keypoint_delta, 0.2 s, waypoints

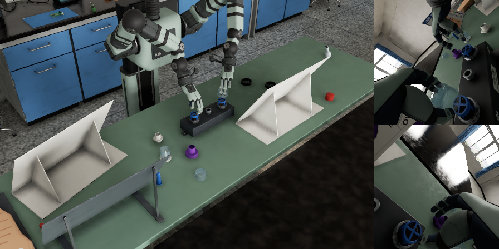R 34 973 1324, 3 100 -4, 53 -5 -85, 43, tips 12 11 105, 20 66 106, 5 66 106, -8 35 50. L 166 964 1452, -4 96 -27, 14 27 95, 40, tips 12 -13 104, 20 -66 105, 5 -65 105, -9 -36 47. Base. Camera 1097, 0 62 78, 100 0 0

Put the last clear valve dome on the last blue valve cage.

R489495445523510462540470441t500492500i500509500m500509500r500499505 L500500500499496485503503512t501489499i499508499m500505499r500500500 B500500500
